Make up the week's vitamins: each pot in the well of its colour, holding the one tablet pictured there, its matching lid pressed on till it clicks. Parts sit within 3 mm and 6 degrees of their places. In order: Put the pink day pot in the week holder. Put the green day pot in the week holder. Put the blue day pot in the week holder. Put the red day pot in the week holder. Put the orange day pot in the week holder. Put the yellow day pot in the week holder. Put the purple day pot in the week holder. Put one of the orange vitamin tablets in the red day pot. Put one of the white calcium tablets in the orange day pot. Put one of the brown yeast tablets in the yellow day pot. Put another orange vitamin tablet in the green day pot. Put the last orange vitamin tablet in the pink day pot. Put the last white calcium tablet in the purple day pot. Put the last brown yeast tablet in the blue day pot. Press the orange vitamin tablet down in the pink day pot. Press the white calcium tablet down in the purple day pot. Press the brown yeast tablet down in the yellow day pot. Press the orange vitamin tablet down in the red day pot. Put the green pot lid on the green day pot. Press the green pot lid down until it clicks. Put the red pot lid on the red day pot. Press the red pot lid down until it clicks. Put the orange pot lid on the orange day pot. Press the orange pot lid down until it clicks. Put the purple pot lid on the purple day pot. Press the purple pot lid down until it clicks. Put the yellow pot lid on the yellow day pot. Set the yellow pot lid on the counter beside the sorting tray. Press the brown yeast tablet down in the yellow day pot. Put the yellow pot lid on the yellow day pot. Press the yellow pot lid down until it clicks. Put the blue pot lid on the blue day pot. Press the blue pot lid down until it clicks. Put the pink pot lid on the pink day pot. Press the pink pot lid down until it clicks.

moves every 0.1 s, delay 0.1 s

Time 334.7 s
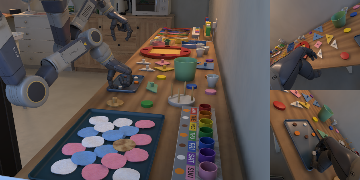C521 R485597509500600500595500531007t518530606i518561608m506544574r490540566l479539559e422571437 L482562601500600500401500486045t516483624i524423626m506423625r490459566l479461559e422567563

R499492499m500500497r500500497
R501484497m500500497r500501498l500501498
R509478487t500502500i501497499
R518476476r500501499
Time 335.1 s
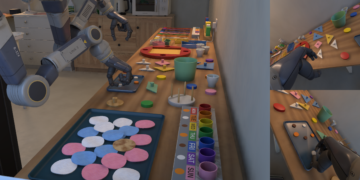C521 R486593509500600500595500531005t518531606i518559608m506544570r490540562l479540556e423571437 L482562601500600500401500486045t516483624i524423626m506423625r490459566l479461559e422567563

R525479468t500502499
R529483464i500497499
R531488462
R531491461
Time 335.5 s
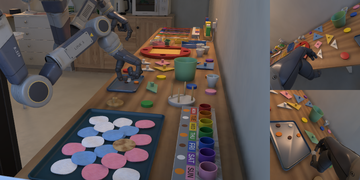C521 R494585498500600500595500531005t518532607i519559608m506544569r490541561l479540555e426570435 L482562601500600500401500486045t516483624i524423626m506423625r490459566l479461559e422567563

R532493461
R532494461500501499500
R531495461
R531496460
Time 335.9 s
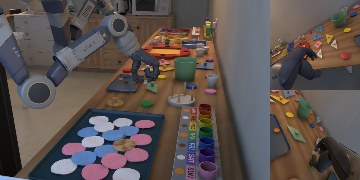C521 R511581479500600500595500531004t518532607i518560608m506544569r490541561l479540555e430569432 L482562601500600500401500486045t516483624i524423626m506423625r490459566l479461559e422567563

R532497460
R532498461
R531499461
R531500460
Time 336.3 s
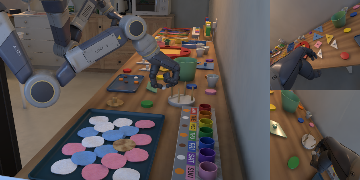C521 R525580461500600500595500531004t518532607i518560608m506544569r490541561l479540555e437566428 L482562601500600500401500486045t516483624i524423626m506423625r490459566l479461559e422567563

R531501460
R531502461
R530504462
R528505465
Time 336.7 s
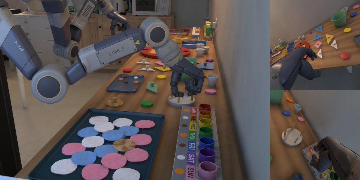C521 R540581443500600500595500531004t518532607i518560608m506544569r490541561l479540555e445560423 L482562601500600500401500486045t516483624i524423626m506423625r490459566l479461559e422567563

R521507473
R513508482
R506505491
hold
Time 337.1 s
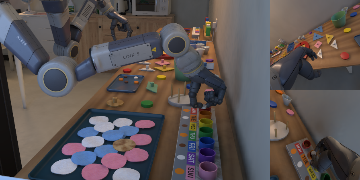C521 R550584431500600500595500531004t518532607i518560608m506544569r490541561l479540555e451554419 L482562601500600500401500486045t516483624i524423626m506423625r490459566l479461559e422567563

hold
hold
R499504498t499502499i501496498
R499509497t500505497i502493496m500500499r500500499l500500499
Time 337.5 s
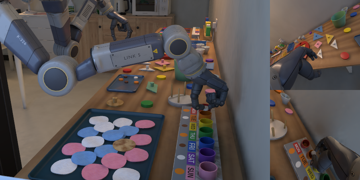C521 R550585431500600500595500531004t518532607i518560608m506544569r490541561l479540555e451554419 L482562601500600500401500486045t516483624i524423626m506423625r490459566l479461559e422567563

R498508498t500509495i502490494m500500497r500501498l500500498
R499504499t500507497i501492496m500500498r500500498
R500502500t500502499i500497499m500500501r500500501l501500500
R501502500t500499500i500501500l500500501
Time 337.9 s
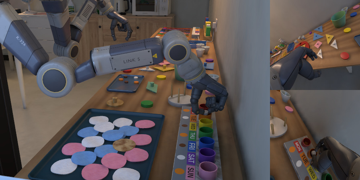C521 R550588430500600500595500531004t517532607i518560608m506544566r490541559l478540554e451555419 L482562601500600500401500486045t516483624i524423626m506423625r490459566l479461559e422567563

Rt500497500i500503500
R499500500t500496500i500504500l500500501
R498491501t500495501i499505501
R496482504500499500500t500496500i499507500m500500502r500499502l500500501
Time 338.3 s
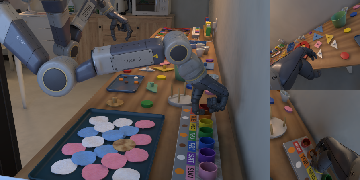C521 R551588430500600500595500531008t517530607i518561608m506544568r490541561l478540555e451554419 L482562601500600500401500486045t516483624i524423626m506423625r490459566l479461559e422567563

R488478516500498500500t500499500i499504500m500500504r500500502l501499502
R480480529500498500500i500501500m500500504r500500502l501499503
R475486537500498500500i500499500m500500503r500500502
R473491540500498500500m500500502r500500502l500500502
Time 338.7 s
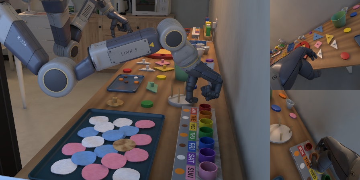C521 R546580438500600500595500533013t517527607i517567608m506543572r490541563l479539557e450556421 L482562601500600500401500486045t516483624i524423626m506423625r490459566l479461559e422567563

R473495541500498501500r500500502
R473498541500497501500m500500501l500500501
R472500542
R472501542500498500500
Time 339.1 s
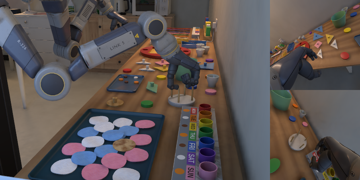C521 R535578456500600500593500536013t517527607i517566608m506543574r490541566l478539559e444561426 L482562601500600500401500486045t516483624i524423626m506423625r490459566l479461559e422567563

R472501542
R472502541501498500500
R473503541501498500500
R473504541500498500500
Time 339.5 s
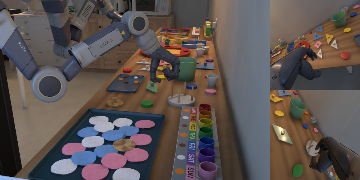C521 R523578475500600500592500539013t517527607i517566608m506543574r490541566l478539559e439564432 L482562601500600500401500486045t516483624i524423626m506423625r490459566l479461559e422567563

R472505542500498500500
R472506542500498500500
R473506541500498500500
R473506541500498500500
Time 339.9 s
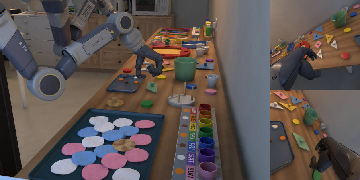C521 R511581495500600500591500541013t517527607i517566608m506543574r490541566l478539559e435565437 L482562601500600500401500486045t516483624i524423626m506423625r490459566l479461559e422567563

R473507541501498500500
R473508540501498500500
R474509539500498500500
R476511536500498500500
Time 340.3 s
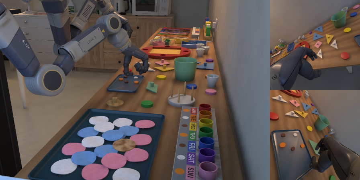C521 R499584513500600500590500544013t517527607i517566608m506543574r490541566l478539559e433565443 L482562601500600500401500486045t516483624i524423626m506423625r490459566l479461559e422567563

R481511527500498500500
R488510518500498500500
R493506509
hold
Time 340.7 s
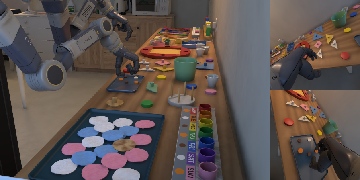C521 R491590526500600499588500547013t517527607i517566608m506543574r490541566l478539559e433564448 L482562601500600500401500486045t516483624i524423626m506423625r490459566l479461559e422567563

hold
hold
R499508499
R499516499
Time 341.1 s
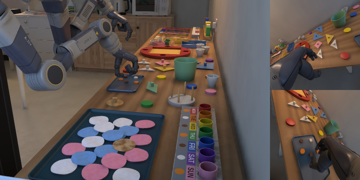C521 R491590527500600500588500547013t517527607i517566608m506543574r490541566l478539559e432564448 L482562601500600500401500486045t516483624i524423626m506423625r490459566l479461559e422567563

R499515499
R500510499t500504500i500495500
R499506499t500505500
R499502499i501495500
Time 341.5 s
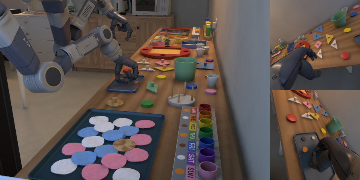C521 R491597527500600500588500547009t517529607i518564608m506543574r490541566l478539559e431565447 L482562601500600500401500486045t516483624i524423626m506423625r490459566l479461559e422567563

Ri501495500
Rt500502500i501495500
Rt500500499i500499499
Rt500500498i500498498m500500499r500500499l500500499
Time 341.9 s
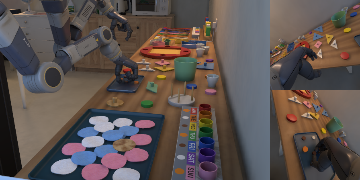C521 R491597527500600500588500547004t517532607i519559609m506543574r490541566l478539559e431565447 L482562601500600500401500486045t516483624i524423626m506423625r490459566l479461559e422567563

Rm500500497r500500497l501500498
R499498500t500502499i500497499l501500497
R500491499501501500500m500500497r500500497
R501483495501504500500m500500497l500501498
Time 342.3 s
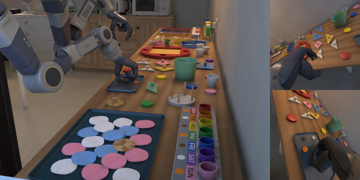C521 R491596527500600500588500547004t517532606i518558607m506543571r490541563l479539557e431565447 L482562601500600500401500486045t516483624i524423626m506423625r490459566l479461559e422567563

R508478482500510500500t501501499
R515477469500516500500r500501499
R520481460500518500500
R522487454499517500500t500502500
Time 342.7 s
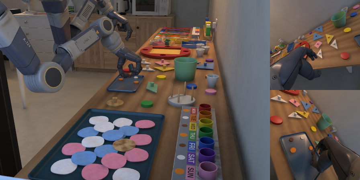C521 R496587517500600501595500530003t518533606i518558608m506543569r490541561l479540555e432565447 L482562601500600500401500486045t516483624i524423626m506423625r490459566l479461559e422567563

R523491452499516500500
R524492452500516500500i500497499
R524494452500516500500
R524495452499515500500
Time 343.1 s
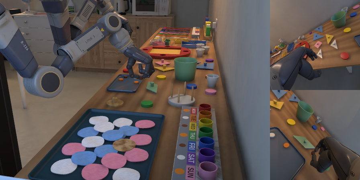C521 R507583496500600501600500505003t518533607i518558608m506543569r490542561l479540555e432566442 L482562601500600500401500486045t516483624i524423626m506423625r490459566l479461559e422567563

R523497452499515500500
R524497451500515499500
R524498452500515499500
R524498452500515500500
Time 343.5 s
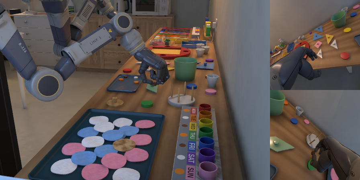C521 R518582474500600500598500482003t518533607i518558608m506543569r490542561l479540555e434566438 L482562601500600500401500486045t516483624i524423626m506423625r490459566l479461559e422567563

R523499452500515500500
R523499452499515500500
R524500451499515500500
R524500452500515499500
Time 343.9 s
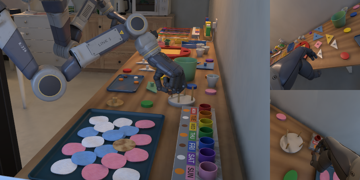C521 R527582456500600500592500462003t518533607i518558608m506543569r490542561l479540555e438564434 L482562601500600500401500486045t516483624i524423626m506423625r490459566l479461559e422567563

R523501452500515499500
R523501452500516500500
R523502453500517500500
R522503456500517499500
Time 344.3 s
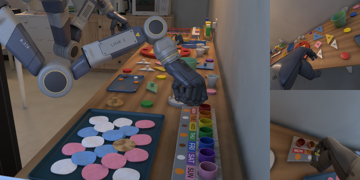C521 R539583431499600501579501438003t518533607i518558608m506543569r490542561l479540555e445560431 L482562601500600500401500486045t516483624i524423626m506423625r490459566l479461559e422567563

R517504465499517499500
R511504476499515499500
R505502488500508499500
hold
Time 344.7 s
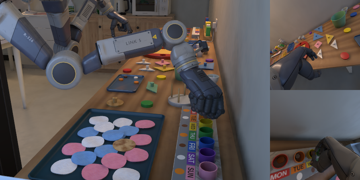C521 R546585418500600500562500422003t518533607i518558608m506543569r490542561l479540555e453553429 L482562601500600500401500486045t516483624i524423626m506423625r490459566l479461559e422567563

hold
R498499500499500500500
hold
R499499499500500500500
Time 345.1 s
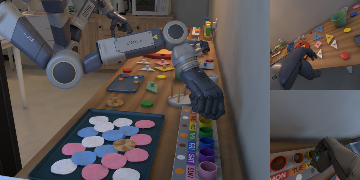C521 R546585418500600500562500421003t518533607i518558608m506543569r490542561l479540555e453553429 L482562601500600500401500486045t516483624i524423626m506423625r490459566l479461559e422567563

R499499499
hold
R498502499t499505497i501495498
R497507498t500508496i502492496m500501498r500500498l500500499
R497509497t500509495i502490495m500500497r500500497l500501498
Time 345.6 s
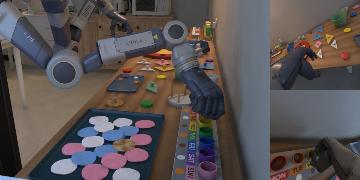C521 R546585417500600500562500421003t518533607i518558608m506543569r490542561l479540555e453553429 L482562601500600500401500486045t516483624i524423626m506423625r490459566l479461559e422567563

R498506498t501510495m500500497
R499503498t500505497i500494497m500500499r499500500
R500502498t500500499i500500499m500500502r500500502l500499501
R500502498t500498500i500502500
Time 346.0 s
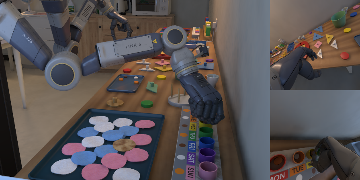C521 R546588417500600500562500421002t517533607i518558608m506544566r490541558l478541553e452554428 L482562601500600500401500486045t516483624i524423626m506423625r490459566l479461559e422567563

R500502498t500497500i500503500
R499497499500499500500t500499500i500502501
R498490501500496500500t500498500i500503501
R496485507500491500500t500494500i499509500m500500503r500500502l500500502
